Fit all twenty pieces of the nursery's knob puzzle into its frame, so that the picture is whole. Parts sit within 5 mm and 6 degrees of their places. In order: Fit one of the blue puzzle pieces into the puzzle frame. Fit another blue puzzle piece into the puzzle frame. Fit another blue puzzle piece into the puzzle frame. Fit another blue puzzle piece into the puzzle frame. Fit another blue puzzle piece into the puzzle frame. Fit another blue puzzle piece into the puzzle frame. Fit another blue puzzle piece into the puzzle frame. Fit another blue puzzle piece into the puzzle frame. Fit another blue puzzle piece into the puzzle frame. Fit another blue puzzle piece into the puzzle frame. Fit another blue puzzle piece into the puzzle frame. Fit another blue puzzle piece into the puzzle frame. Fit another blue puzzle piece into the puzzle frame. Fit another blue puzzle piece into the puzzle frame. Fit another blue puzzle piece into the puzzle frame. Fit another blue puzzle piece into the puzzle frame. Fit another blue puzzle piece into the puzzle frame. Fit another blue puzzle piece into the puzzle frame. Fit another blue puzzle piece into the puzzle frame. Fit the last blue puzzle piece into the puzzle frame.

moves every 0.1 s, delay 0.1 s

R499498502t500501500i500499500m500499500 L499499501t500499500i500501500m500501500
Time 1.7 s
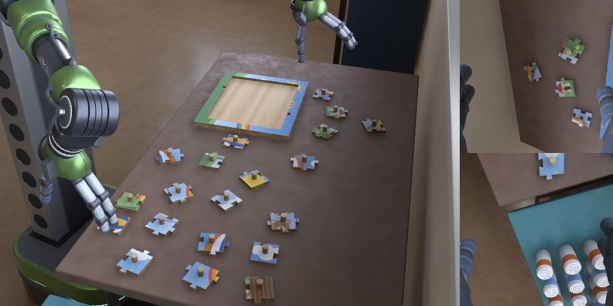C536 R434666433500600500588500452126t500425646i512574647m488574647e406586496 L566654575542588477423548542126t500575645i512426647m488426647e480591622

R498498501498497498500t500509500i500491500m500491500 L494499499500499501500t500491500i500509500m500509500
R497497499494493496500t500512500i500488500m500488500 L485499496499497502500t500488500i500512500m500512500
R489496505491486495500t500511500i500489500m500489500 L468500490498494504500t500489500i500511500m500511500
R477494516490480496500t500510499i500490499m500490499 L450501483498490507500t500489500i500511500m500511500
R464492531492476499500t500511500i500489500m500489500 L436501476497487508500t500489500i500511500m500511500
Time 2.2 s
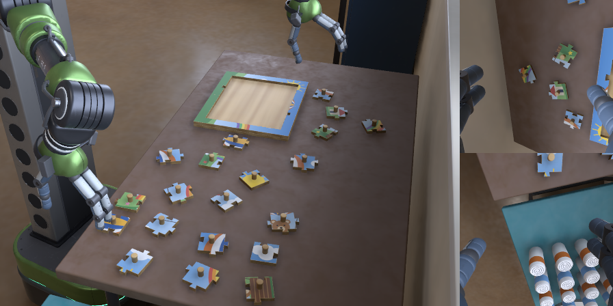C536 R431665433505600493593493465105t500438646i512560647m488560647e401596506 L558654571539589479418545536105t500562646i512439647m488439647e475595622

R454490545494474502500t500511500i500489500m500489500 L429501471496484509500t500489500i500511500m500511500
R447489555498475504500t500512500i500488500m500488500 L426502468495483509500t500489500i500511500m500511500
R444490563501477505500t500511500i500489500m500489500 L425502466495482509500t500489500i500511500m500511500
R442490569504479506500t500511500i500489500m500489500 L422503467496482510500t500489500i500511500m500511500
R441491574506481506500t500511500i500488500m500488500 L419502469497483512500t500489500i500511500m500511500
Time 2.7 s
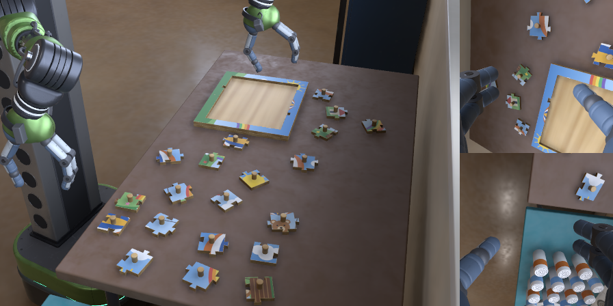C536 R410662456504600491600495499072t500455646i512544647m488544647e383613535 L526655558533593483407535512072t500545646i512456647m488456647e459604622

R442491575507482505500t500512500i500488500m500488500 L416502473499483513500t500489500i500512500m500512500
R445491572506482504500t500512500i500488500m500488500 L414502476501484514500t500488500i500512500m500512500
R453492561505484503500t500512500i500488500m500488500 L414502476502484513500t500488500i500512500m500512500
R465493544503487502500t500513500i500488500m500488500 L416502474502483512500t500488500i500512500m500512500
R478496526501492501500t500513500i500487500m500487500 L418502472501482511500t500487500i500513500m500513500
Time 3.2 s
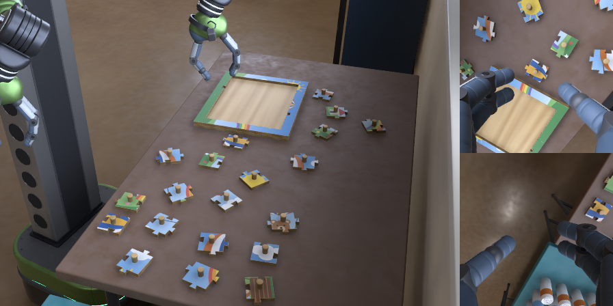C536 R389658483501600499597500524038t500472646i512527647m488527647e367615564 L490656547519598490402518489039t500529646i512472647m488472647e446608623

R490498512t500502499i500498499m500498499 L419502470501482510500t500498499i500502499m500502499
Rt500502499i500498499m500498499 L419503470501482510500t500498499i500502499m500502499
Rt500502500i500499500m500499500 L419502470502482510500t500498500i500502500m500502500
Rt500504500i500497500m500497500 L420502471502482509500t500496500i500503500m500503500
L422502472502482509500
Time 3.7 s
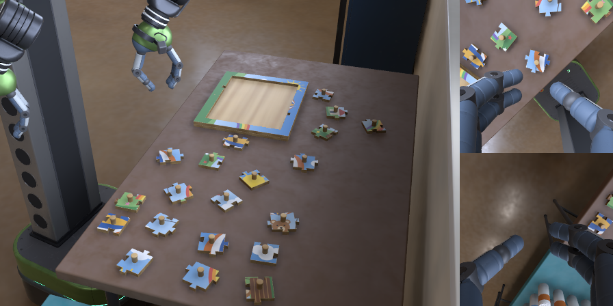C536 R386658486500600499596500527024t500479645i512521647m488521647e365615568 L456657534507600497407506464026t500522646i512479647m488479647e436610622

R499499502 L432502476502484507500t500497500i500503500m500503500
L449501482501488506500t500499500i500501500m500501500
Rt500501500 L468500489500492504500t500499500
Ri500497500m500497500 L485500495t500499500i500501500m500501500
R500499501500499500500i500499500m500499500
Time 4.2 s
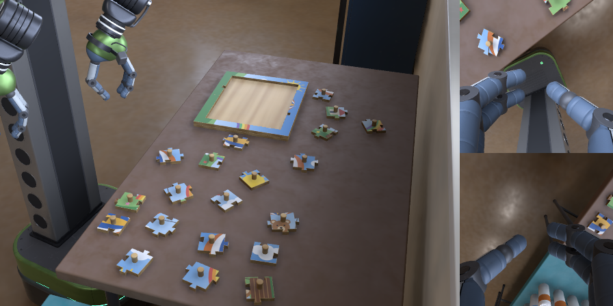C536 R386658486500600500596500527021t500481645i512519646m488519646e365615568 L435658526500600500414500449021t500519645i512481646m488481646e431610620

hold
Rt500501500 L500499501500500500500t500499500
hold
hold
Ri500499500m500499500 Lt500499500i500501500m500501500
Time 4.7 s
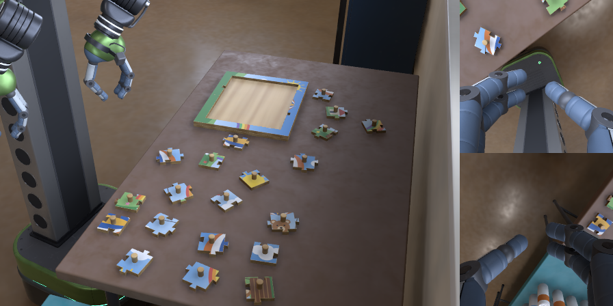C536 R386658486500600500596500528019t500482645i512518646m488518646e365614568 L435658526500600500414500448019t500518645i512482646m488482646e431609619

R499499503 L499499502t500500501
Lt500501500
Lt500501500i500501500m500501500
L500499502
L500499502
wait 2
B503502500
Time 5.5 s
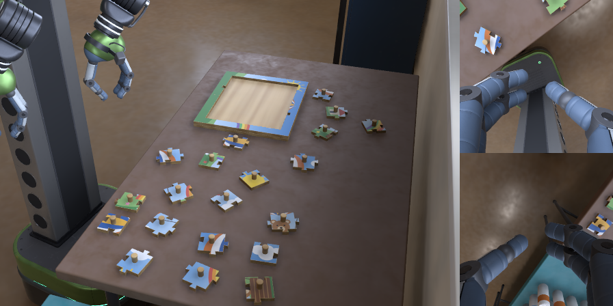C536 R386658486500600500596500528018t500482645i512517646m488517646e365614568 L435658526500600500414500448018t500519646i512483646m488483646e431610620

B510508500
B520516501
B531523501
B540530501
B546535501
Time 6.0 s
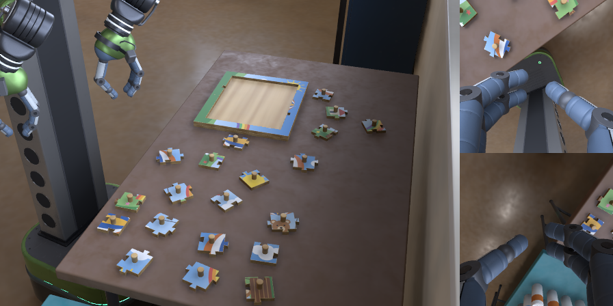C536 R401657489501600500596500528018t500482645i512517646m488517646e380614571 L449657529500600500414500448018t500519646i512483646m488483646e447610622

B549538502
B550538502
B548536502
B543532501
B536527501
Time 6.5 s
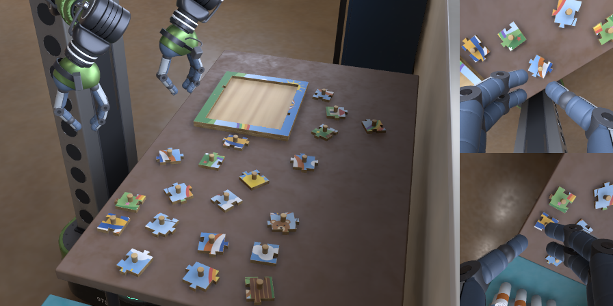C536 R433658493500600500596500529018t500482645i512517646m488517646e413614575 L481658534500600500415500448018t500519646i512483646m488483646e479610627

B528521501
B518514501
B508506500
hold
hold
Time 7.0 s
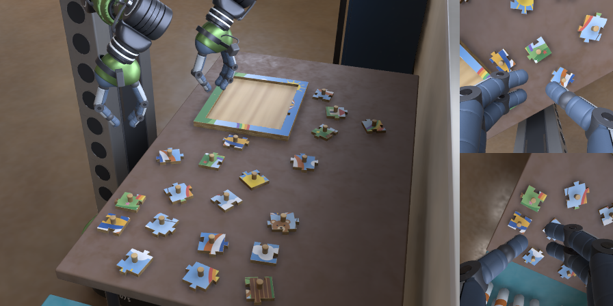C536 R446657496500600499596501529018t500482645i512517646m488517646e423614578 L495658537499600500415499448018t500519646i512483646m488483646e489610630

hold
hold
hold
hold
hold
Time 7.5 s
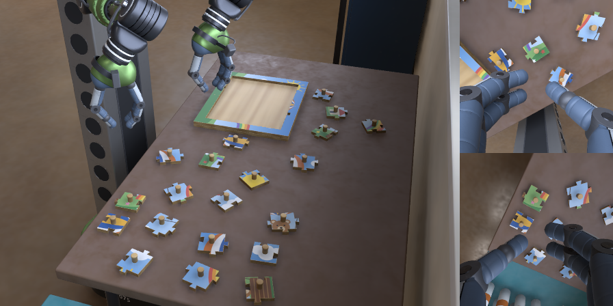C536 R445658495500600500596500529018t500482645i512517646m488517646e423614577 L494658536500600500415500448018t500519646i512483646m488483646e489610629

hold
hold
hold
hold
hold
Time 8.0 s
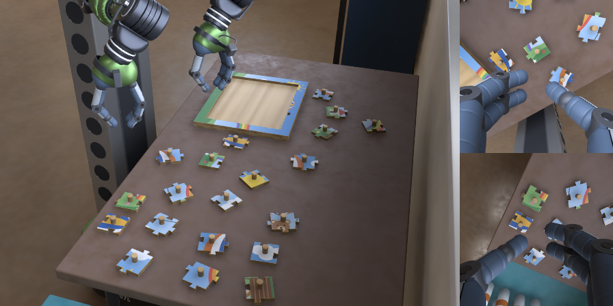C536 R445658495500600500596500529018t500482645i512517646m488517646e423614577 L493658536500600500415500448018t500519646i512483646m488483646e489610629

hold
R500502502e500503500 L500503502e500503500
R499508502e500509500 L499508502e500509500
R499516502e500517500 L499516502e500517500
R499523501e500523500 L499523501e500523500
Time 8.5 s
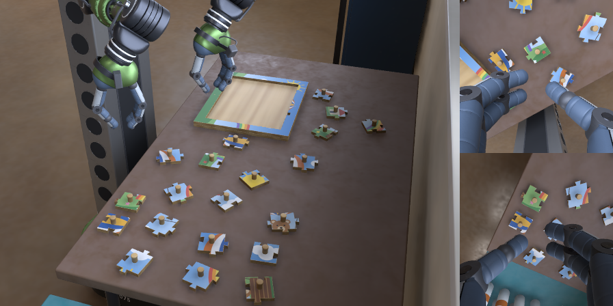C536 R445659496500600500596500529018t500482645i512517646m488517646e423617577 L494659536500600500415500448018t500519646i512483646m488483646e489612629

R500529501e500526500 L499529501e500526500
R500532501e500527500 L500532501e500527500
R500530501e500527500 L500530501e500527500
R499527501e500527500 L500528501e500527500
R499525501e500527500 L499526501e500527500
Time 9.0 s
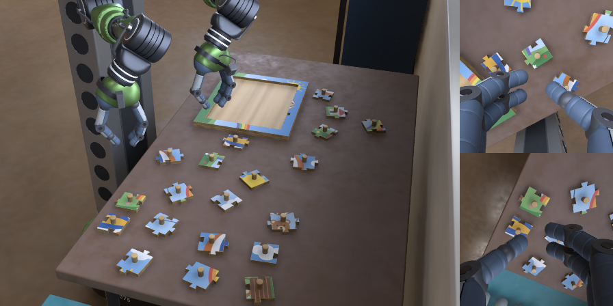C536 R445672495500600500596500529018t500482645i512517646m488517646e423628577 L494672536500600500415500448018t500519646i512483646m488483646e489623629

R499525501e500527500 L499526502e500527500
R500526502e500527500 L499526502e500527500
R500526501e500527500 L500525502e500527500
R500527501e500527500 L500526501e500527500
R500525501e500527500 L500525501e500527499
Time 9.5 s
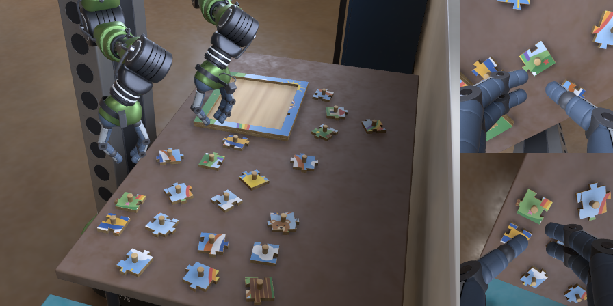C536 R445683496500600500596500529018t500482645i512517646m488517646e423639577 L493683536500600500415500448018t500519646i512483646m488483646e489635629

R499526501e500527500 L500526501e500527499
R499525501e500527500 L499525501e500527500
R499525501e500527500 L499525501e500527500
R500522502e500527499 L499522501e500527499
R500516502e500524499 L500517501e500523499
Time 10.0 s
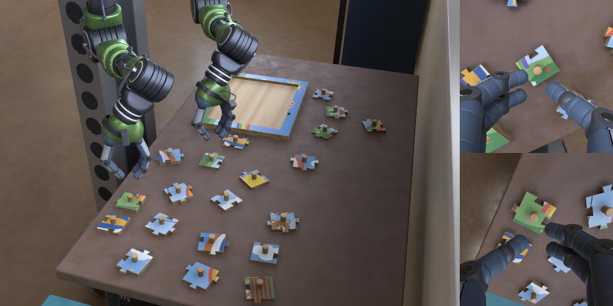C536 R445696495500600500596500529018t500482645i512517646m488517646e423651577 L493695536500600500415500448018t500519646i512483646m488483646e489646629

L500509501
R500503501
hold
hold
L497510502
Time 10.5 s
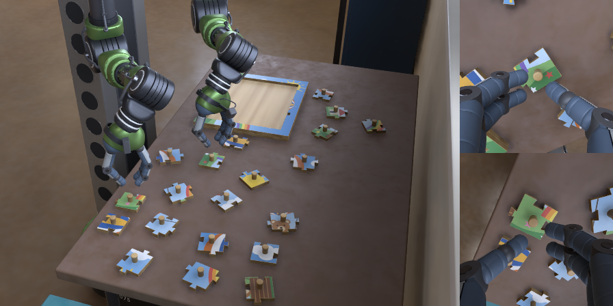C536 R445698496500600500596500529018t500482645i512517646m488517646e423655577 L493698536500600500415500448018t500519646i512483646m488483646e489650629

L495519503
L494523503
L494521503
L496520502
L498520502
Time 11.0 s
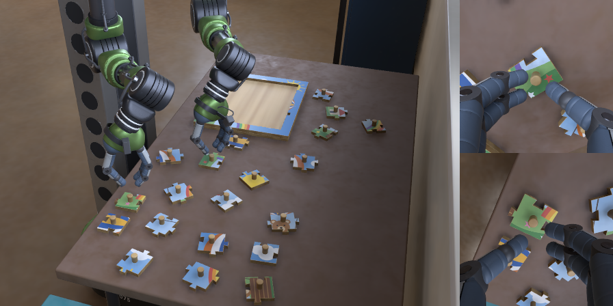C536 R445698496500600500596500529018t500482645i512517646m488517646e423655577 L492705537500600500415500448018t500519646i512483646m488483646e489650630

L499514501
hold
hold
L500500501t500495500i500504500m500504500
L500500501
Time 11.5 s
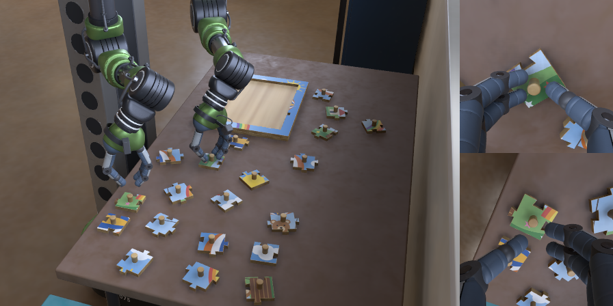C536 R445698496500600500596500529018t500482645i512517646m488517646e423655577 L491710537500600500415500448017t500518646i512483646m488483646e489650630

Lt500495500i500505500m500505500
Lt500495500i500505500m500505500
Lt500495500i500505500m500505500
Lt500495500i500505500m500505500
Lt500499500i500501500m500501500
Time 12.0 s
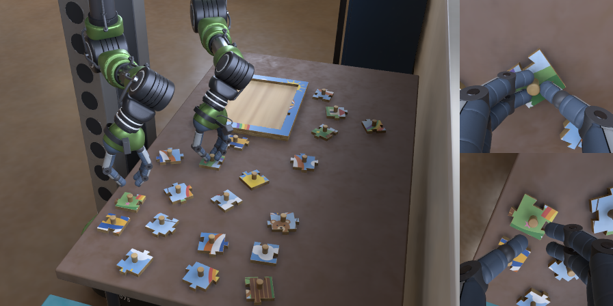C536 R445698496500600500596500529018t500482645i512517646m488517646e423655577 L492710537500600500415500448005t500512646i512490647m488489647e489650630

Lt500499499m500501499
hold
hold
hold
hold
L499488501
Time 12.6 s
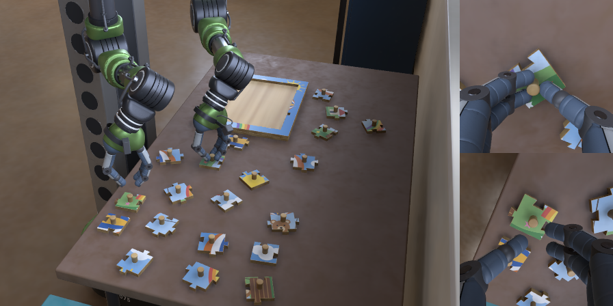C536 R445698496500600500596500529018t500482645i512517646m488517646e423655577 L492710537500600500415500448006t500512646i512489647m488488647e489650630

L499477502
L500468506
L500468514
L501476531
L502487548
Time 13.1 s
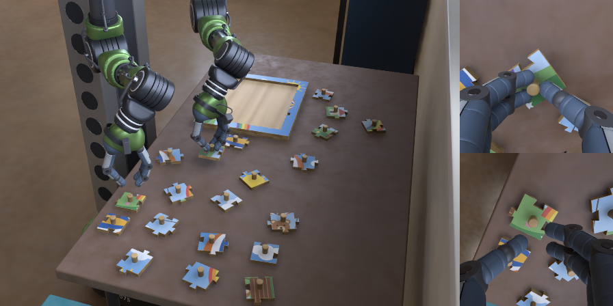C536 R445698495500600500596500529018t500482645i512517646m488517646e423655577 L492700539500600500415500448006t500512646i512489647m488488647e488651634

L503496563
L504499571
L503500575
L503500575
L503500574
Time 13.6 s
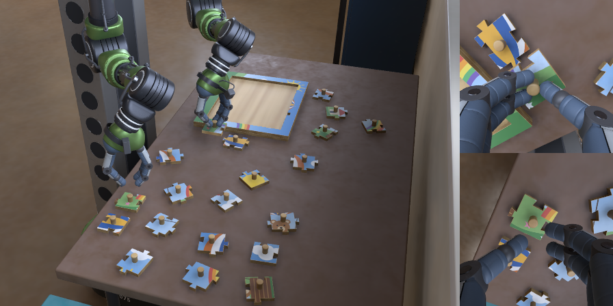C536 R445698496500600500596500529018t500482645i512517646m488517646e424655577 L493698566500600499415499448006t500512646i512489647m488488647e482656660

L503500569
L502505556
L501510540
L500514522
L500514510
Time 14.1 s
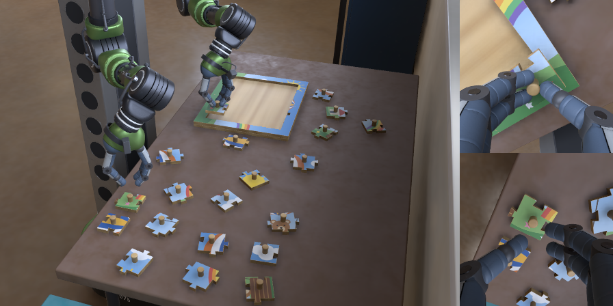C536 R445698496500600500596500529018t500482645i512517646m488517646e424655577 L495700590500600499415499448006t500512646i512489647m488488647e474654678

L500510503
hold
hold
hold
L499500500
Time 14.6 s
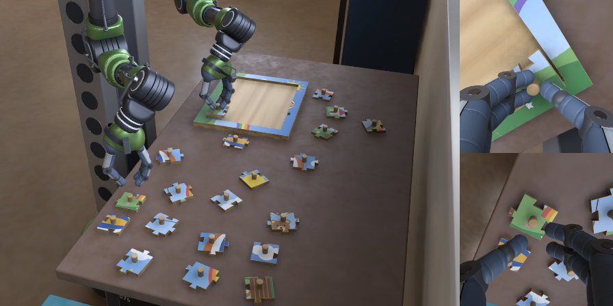C536 R445698496500600500596500529018t500482645i512517646m488517646e423655577 L495703592500600500415500448006t500512646i512489647m488488647e474654679

hold
R498505501 L499501501499500499500
R495516501 L500503501497501498500
R493522502 L500504501
R493522502 L500505501
R495520502500500500500 L500505501499500500500
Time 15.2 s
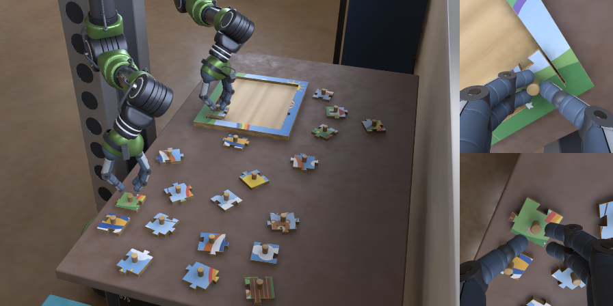C536 R444705496500600500596500529018t500482645i512517646m488517646e423654579 L495705592501600497414500448006t500512646i512489647m488488647e473653680

R497520501 L500505501499500500500
R499518500 L500504500
hold
L499501500
hold
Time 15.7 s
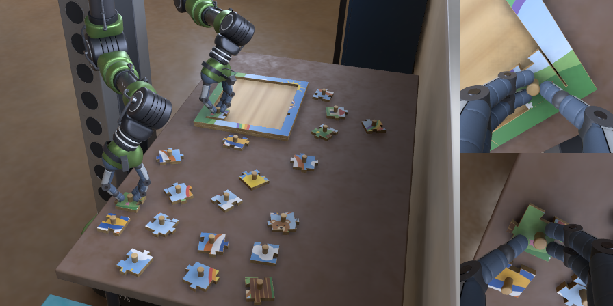C536 R443710496500600500596500529018t500482645i512517646m488517646e423654579 L495706591501600497414499448006t500512646i512489647m488488647e473653681

Rt500505500i500496500m500496500
hold
Ri500496500m500496500
Rt500505500i500495500m500495500
Rt500505500
Ri500495500m500495500
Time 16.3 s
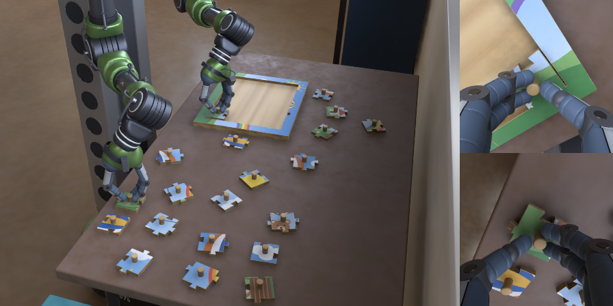C536 R443710496500600500596500529007t500488645i512512646m488513647e423654579 L495706591501600497414499448006t500512646i512489647m488488647e473653681

Rt500501500i500499500m500499500
hold
hold
Rt500501499
hold
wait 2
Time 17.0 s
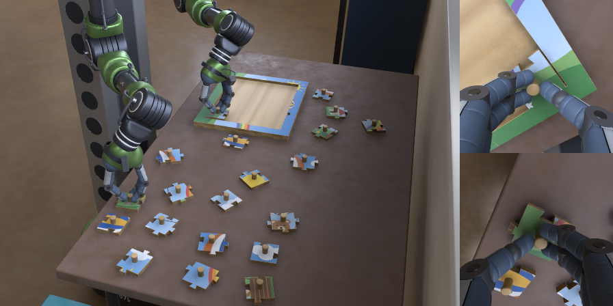C536 R443710496500600500596500529005t500489645i512511647m488512647e423654579 L495706591501600497414499448006t500512646i512489647m488488647e473653681

hold
hold
R500500500
hold
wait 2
R500488501 L499502501
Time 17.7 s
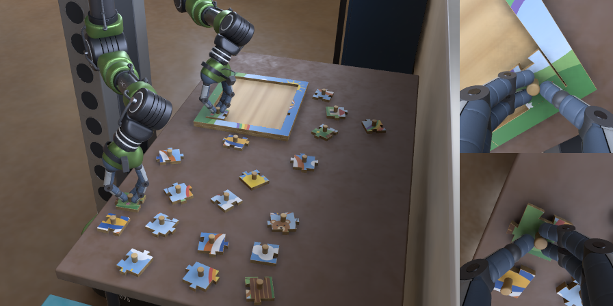C536 R443710496500600500596500529005t500489645i512511647m488512647e423654579 L495706591501600497414499448006t500512646i512489647m488488647e473653681

R500477501 L498504501499499500500m500501500
R503468504500502500500 Lt500499500m500501500
R509467508499504500500 Lt500501500i500499500m500499500
R523475512496507498500 Lt500503500i500497500m500498500
R539485514492509495500 L500498501t500504500i500496500m500496500
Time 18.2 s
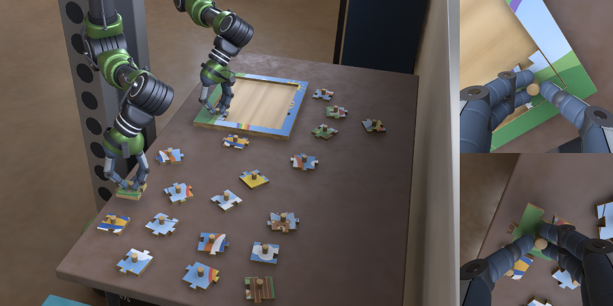C536 R446699498500600498597500525005t500489645i512511647m488512647e422654578 L494707592501600496415499448008t500513646i512488647m488488647e473653682

R558491512487509489500 L500492501t500505500i500495500m500495500
R573492511484509483500 L501485501t500504500i500496500
R584492515485512476500 L505481500500499500500
R591492524490516470500 L513480498500498500500m500499500
R593493540499523465500 L531486496500495500500
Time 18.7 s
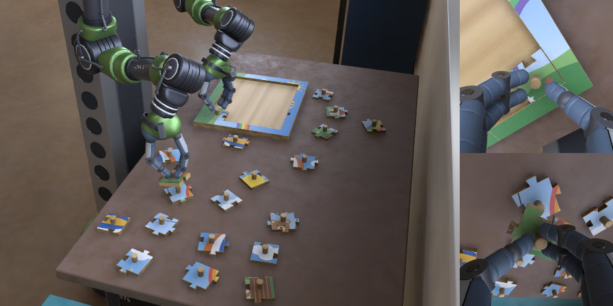C536 R477696503522595476597480511005t500489645i512511647m488512647e418654574 L496702591501600496415499447018t500518646i512483647m488483647e473653680

R591494556508530462500 L550492494501491500500
R581496575520538466500 L566498493501488501500
R567498590531543473500 L576499492501487501500
R545500602538544485500 L580499492501486500500
R523502608541542497500 L581499492501486500500
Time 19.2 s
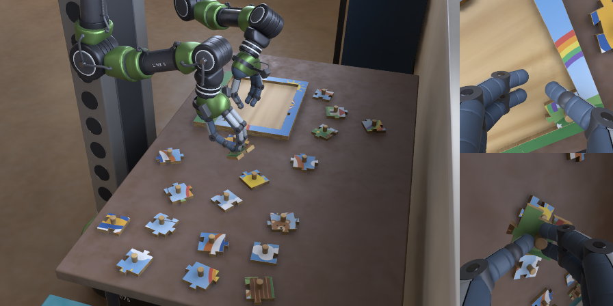C536 R511694533549584478570447453005t500489645i512511647m488512647e418655569 L522700588500600497425498434018t500518646i512483647m488483647e479656665

R501504607537535510500 L580499492501486499500
R484505601532528519500 L580499492501486499500
R472506591523520524500 L580498492501486499500
R466506580515515526500 L580498492500486500500
R464507570508512526500 L580498492500486500500
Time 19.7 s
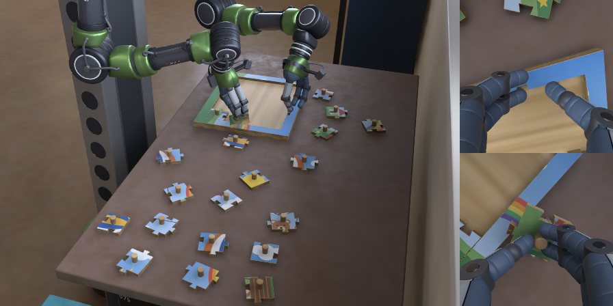C536 R505697575522598499549488414005t500489645i512511647m488512647e417655565 L557700584500600498440499420018t500518646i512483647m488483647e498654650

R467506564503511523500 L580499491501486500500
R480504563501515516500 L580499491501485499500
R495503562501519508500 L580499491501485499500
R503506552501518503500 L578501492501486499500
R505511539502514501500 L573503493500487499500
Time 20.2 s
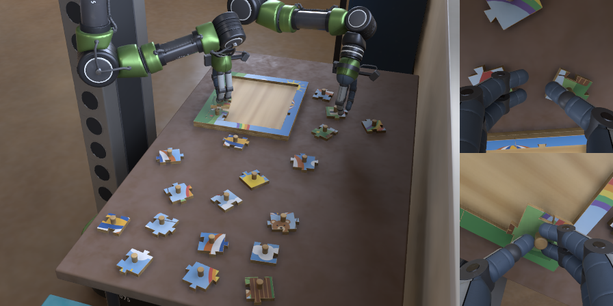C536 R498699600500600499530499405005t500489645i512511647m488512647e421655561 L591700580499600500458500409018t500518646i512483647m488483647e523643638

R503515522502508500500 L558505494500490499500
R501516510 L540505496500493499500
R499511503 L521503497500496499500
R499506501
hold
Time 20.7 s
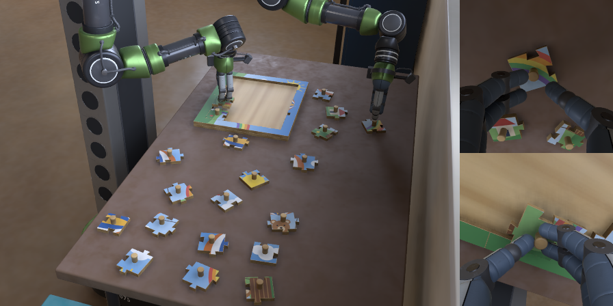C536 R499704606500600500523500403005t500489645i512511647m488512647e422655561 L608702578499600500468500405018t500518646i512483647m488483647e538632633

hold
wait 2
R499499500
L499499499
hold
L499499499
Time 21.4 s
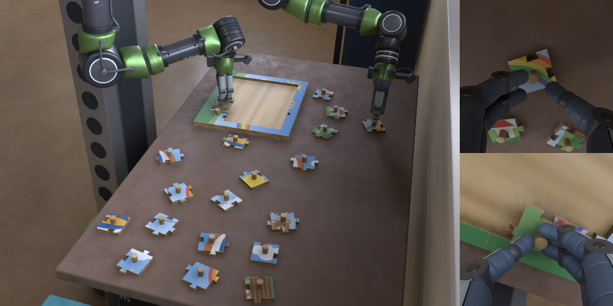C536 R499704606500600500523500403005t500489645i512511647m488512647e422655561 L608702578500600500468500405018t500518646i512483647m488483647e538632633

hold
hold
R499502500499501501500 L498507501
R499503501 L498514501
R499504501499501502500 L498519501
R499505500 L499519501t500495500i500505500m500505500
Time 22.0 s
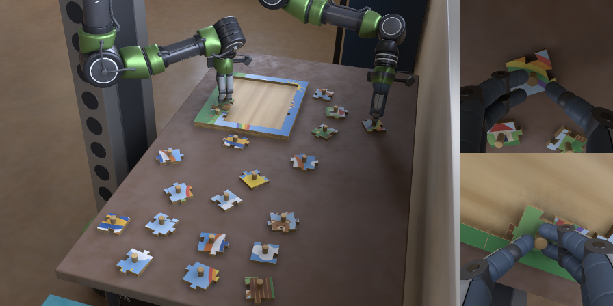C536 R499705606499600499522500403005t500489645i512511647m488512647e422655561 L608706578500600500468500405018t500518646i512483647m488483647e539631633

R499505500 L498514501t500494500i500506500m500506500
R499505500
R499503500 Lt500494500i500506500m500506500
L499499500t500494500i500506500m500506500
Lt500499500i500503500m500503500
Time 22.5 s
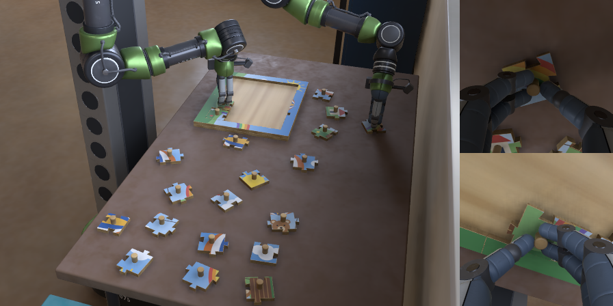C536 R499707606498600499522500403005t500489645i512511647m488512647e423655561 L608710578500600500468500405004t500511646i512490647m488489647e539631632

R499500500 Lt500499499i500501499m500501499
hold
hold
hold
hold
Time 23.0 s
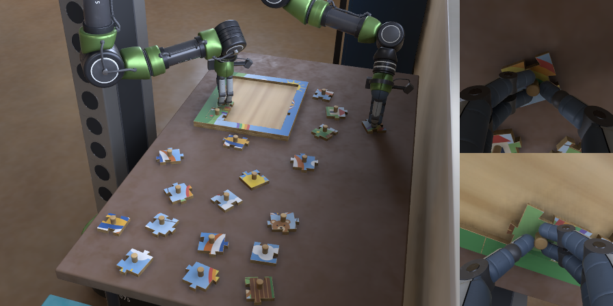C536 R499707606498600499522500402005t500489645i512511647m488512647e423655561 L608710578500600500468500405004t500511646i512490647m488489647e539630632

R499501500500500499500 L499488501
R499503500501499499500 L498476500
Rt500499500i500501499m500501499 L497467501500504500500
Rt500495501i500504500m500503500 L492467501500509500500
Rt500493500i500505500m500505500 L485477501500521500500
R499498500i500505500 L477487501501533500500
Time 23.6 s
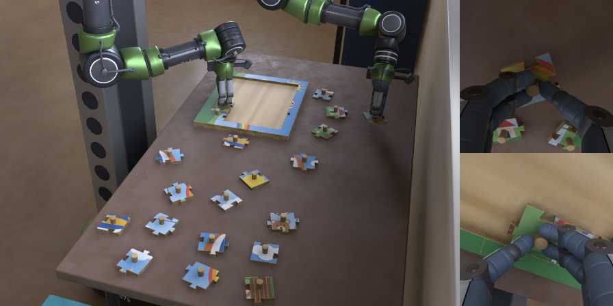C536 R499708606499600500523501403009t500487646i512513646m488513647e422655561 L607700578500600500462500407004t500511646i512490647m488489647e537633633

R499492500i500503500 L470495502501543500500
R499484499 L466498502500549500500
R499479495500498500500 L468499500500550498500
R498478487500496500500 L473498495499549495500
R497484469500490500500 L484496485497547488500
